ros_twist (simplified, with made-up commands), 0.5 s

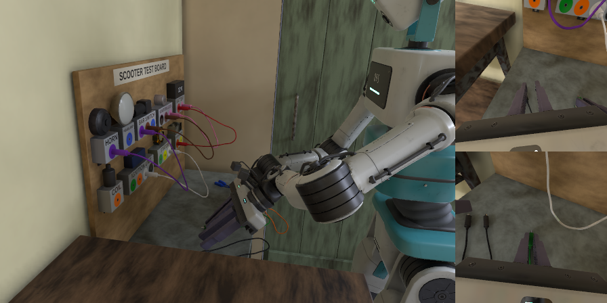R 564 1 758, 64 20 -74, 30 -95 0, 12. L 542 165 810, 73 16 -67, 36 -92 17, 22. Base. Camera 372 908 1320, 15 -93 -33, -98 -17 3

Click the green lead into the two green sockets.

right_twist: {linear: {x: -0.001, y: -0.033, z: 0.051}, angular: {x: 0.24, y: 0.08, z: 0.00}}
right_gripper: {position: 0.000}
left_twist: {linear: {x: -0.002, y: -0.039, z: -0.007}, angular: {x: 0.04, y: 0.03, z: -0.04}}
left_gripper: {position: 0.030}
cmd_vel: {linear: {x: 0.000, y: 0.000}, angular: {z: 0.000}}
